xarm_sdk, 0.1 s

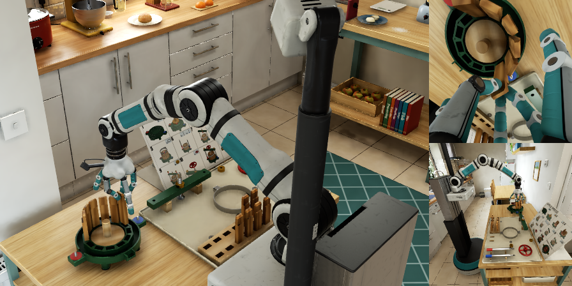R 723 41 184, 0 1 -100, 0 -100 -1, 6, tips 0 -11 146, 90 -30 145, 6 9 146, -7 9 146, -89 -29 145. Base. Camera -493 864 1251, 60 -61 -52, -72 -70 0
arm.set_servo_cartesian([723.3, 41.1, 183.9, -179.6, 0.1, -0.2])
arm.set_gripper_position(33)
arm.move_thumb(0.0, -10.6, 145.8)
arm.move_index(90.0, -29.6, 145.1)
arm.move_middle(6.4, 9.3, 145.8)
arm.move_ring(-6.5, 9.3, 146.0)
arm.move_little(-88.7, -28.8, 145.2)
base.move(0.0, 0.0, 0.0)

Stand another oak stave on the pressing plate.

arm.set_servo_cartesian([724.3, 41.1, 179.6, -179.6, 0.2, -0.2])
arm.set_gripper_position(0)
arm.move_thumb(0.0, 1.4, 138.2)
arm.move_index(90.6, -29.7, 144.6)
arm.move_middle(0.1, 1.0, 139.7)
arm.move_ring(-0.7, 0.9, 140.2)
arm.move_little(-89.2, -29.1, 144.9)
base.move(-0.1, -0.1, 0.0)
